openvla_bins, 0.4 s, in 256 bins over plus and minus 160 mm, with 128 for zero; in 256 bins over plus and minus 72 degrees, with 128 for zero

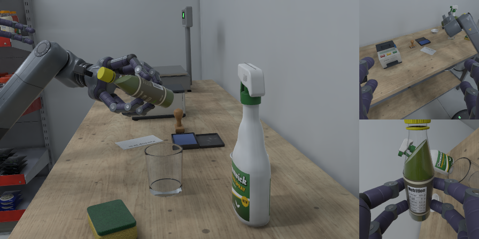R -75 -65 813, 83 25 -50, -31 95 -3, 37, tips 22 -28 175, 22 28 175, -22 27 175, -22 -27 175. L -586 -279 1240, 87 43 -22, -38 34 -86, 151, tips 22 88 176, 22 -88 176, -22 -88 176, -22 88 176. Camera 1244, -4 -96 -26

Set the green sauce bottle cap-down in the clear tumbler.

136 115 103 173 151 95 37 128 128 128 128 128 128 128 128 128 128 128 128 128 128 128 128 128 128 255 128 128 128 128 128 128 128 128 128 128 128 128
